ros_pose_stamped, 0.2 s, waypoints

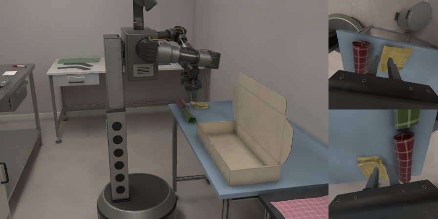R 426 81 87, 11 20 -97, -99 5 -11, 25. L 433 193 86, 10 -11 -99, 99 -5 10, 25. Base. Camera -221 -1989 776, 20 92 -34, 98 -21 -1
right_pose: {position: {x: 0.4265, y: 0.0810, z: 0.0874}, orientation: {x: -0.688, y: 0.716, z: 0.034, w: 0.113}}
right_gripper: {position: 0.0253}
left_pose: {position: {x: 0.4334, y: 0.1933, z: 0.0860}, orientation: {x: 0.725, y: 0.685, z: -0.001, w: 0.073}}
left_gripper: {position: 0.0252}
base: {forward: 0.0000, left: 0.0000, turn_left: 0.000}

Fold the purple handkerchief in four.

right_pose: {position: {x: 0.4357, y: 0.0734, z: 0.0873}, orientation: {x: -0.686, y: 0.719, z: 0.029, w: 0.109}}
left_pose: {position: {x: 0.4335, y: 0.1930, z: 0.0861}, orientation: {x: 0.725, y: 0.685, z: -0.001, w: 0.073}}
base: {forward: 0.0002, left: 0.0000, turn_left: 0.000}
